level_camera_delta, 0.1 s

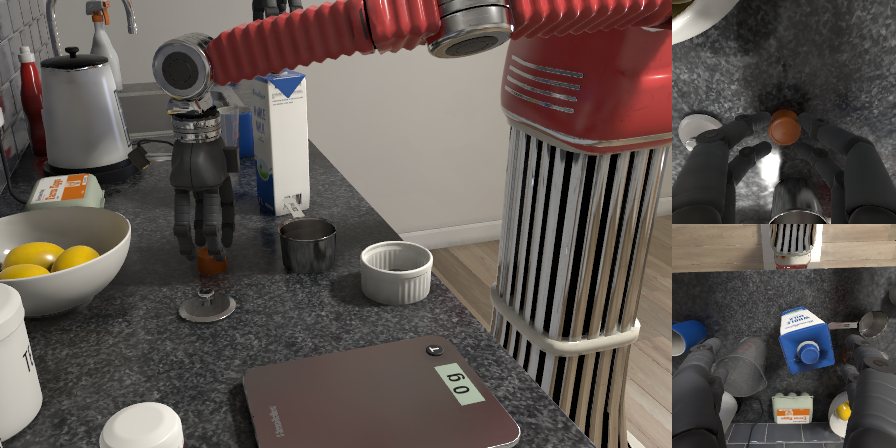R -93 132 1031, 0 100 0, 28 0 -96, 126, tips 18 -74 147, 18 74 147, -18 74 147, -18 -74 147. L -176 361 773, 0 100 0, 6 0 100, 27, tips 18 22 146, 18 -21 147, -18 -21 147, -18 22 147. Camera 397, -1 40 92, 100 2 0

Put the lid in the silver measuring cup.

R500500500 L501499500500500500501t500500499i500499500m500499500r500500500
